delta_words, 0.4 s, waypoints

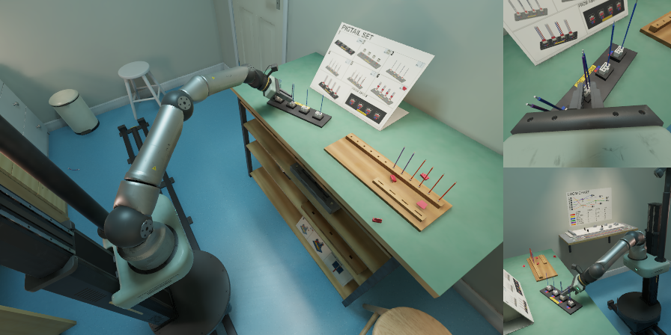R 122 638 921, 81 59 1, 0 2 -100, 12. Base. Camera 697, -6 77 64, 100 8 0

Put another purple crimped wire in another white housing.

R left 11 up 4 near 9
